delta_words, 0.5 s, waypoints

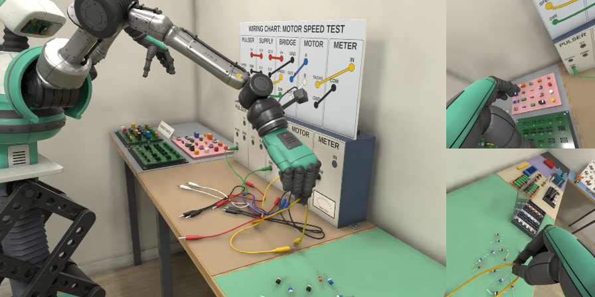R 147 316 660, 9 99 6, 54 0 -84, 0, tips 14 41 125, 17 50 125, 6 45 63, -10 43 56, -22 42 51. L -229 157 1366, 0 100 0, -70 0 -71, 96, tips 15 12 123, 21 -106 124, 4 -106 125, -13 -107 122, -28 -104 102. Base. Camera 510, 0 31 95, 100 1 0

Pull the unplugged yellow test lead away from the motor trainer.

R left 15 up 46 near 12 cw 4 open 1t502519493i503482492m500499500r500500500l500500500 L right 0
